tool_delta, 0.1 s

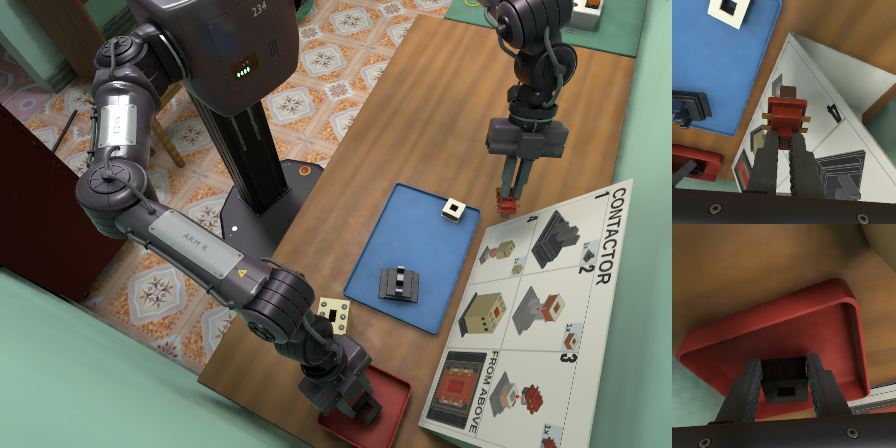R -21 744 78, 32 90 -29, 68 -1 74, 37. L 262 600 398, -6 88 -46, 99 -1 -15, 9. Base. Camera 775, -7 87 50, 100 8 0

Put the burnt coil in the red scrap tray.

R504500507500499500517 L500499498500500500491 B500500500
